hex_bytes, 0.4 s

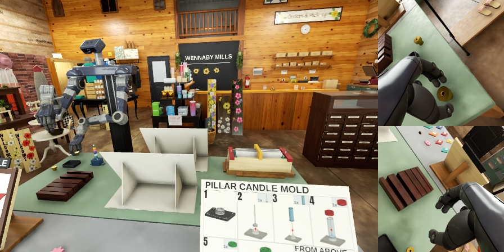R -825 297 993, 0 100 -1, 31 -1 -95, 39, tips 15 20 124, 23 74 126, 7 74 125, -10 41 66, -21 39 60. L -879 571 1223, 0 100 0, 21 0 98, 40, tips 15 -19 124, 24 -74 126, 6 -74 126, -10 -40 66, -21 -39 60. Base. Camera 1446, -1 30 95, 100 3 0

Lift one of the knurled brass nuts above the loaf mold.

8008008008008008009838008008008008008008008008008008008008008008007FE80080D800800800B487FF7BE80080085A7F38008417F4800800800800800800800800800
